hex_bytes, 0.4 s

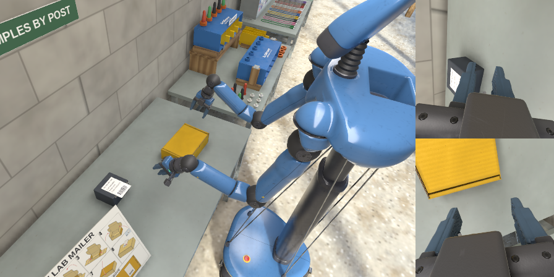R 41 1021 1251, -29 96 2, -84 -26 47, 75. L -137 1068 852, -64 68 35, 63 73 -27, 27. Base. Camera 1207, 7 70 71, 100 -9 0

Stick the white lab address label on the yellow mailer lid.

8008008008008008003262F774287D9F574A806B67800800800
